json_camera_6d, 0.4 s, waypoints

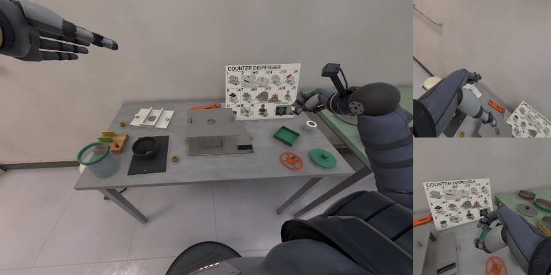R 324 -105 526, -40 27 88, 58 -67 47, 26, tips 15 25 125, 24 65 125, 6 67 126, -10 40 66, -21 39 60. L -216 -189 279, 55 -21 81, 79 43 -43, 96, tips 15 12 123, 21 -106 124, 4 -106 125, -13 -107 122, -28 -104 102. Base. Head -21 47. Camera 567, 0 -68 -73
{"right": {"position": [0.324, -0.105, 0.526], "rotation": [-0.713, -0.692, -0.109, 0.576, -0.668, 0.472], "gripper": 0.026, "thumb": [0.015, 0.025, 0.125], "index": [0.024, 0.065, 0.125], "middle": [0.006, 0.067, 0.126], "ring": [-0.010, 0.040, 0.066], "little": [-0.021, 0.039, 0.060]}, "left": {"position": [-0.216, -0.189, 0.279], "rotation": [0.260, -0.876, -0.406, 0.791, 0.434, -0.431], "gripper": 0.096, "thumb": [0.015, 0.012, 0.123], "index": [0.021, -0.106, 0.124], "middle": [0.004, -0.106, 0.125], "ring": [-0.013, -0.107, 0.122], "little": [-0.028, -0.104, 0.102]}, "base": [0.000, 0.000, 0.000], "head": [-0.362, 0.818]}

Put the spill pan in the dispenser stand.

{"right": {"position": [0.352, -0.070, 0.609], "rotation": [-0.763, -0.631, 0.142, 0.634, -0.687, 0.355], "gripper": 0.013, "thumb": [0.016, 0.036, 0.122], "index": [0.023, 0.059, 0.124], "middle": [0.006, 0.061, 0.124], "ring": [-0.010, 0.040, 0.065], "little": [-0.021, 0.039, 0.058]}, "left": {"position": [-0.216, -0.189, 0.279], "rotation": [0.260, -0.876, -0.406, 0.791, 0.434, -0.431], "gripper": 0.096, "thumb": [0.015, 0.012, 0.123], "index": [0.021, -0.106, 0.124], "middle": [0.004, -0.106, 0.125], "ring": [-0.013, -0.107, 0.122], "little": [-0.028, -0.104, 0.102]}, "base": [0.000, 0.000, 0.000], "head": [-0.362, 0.818]}
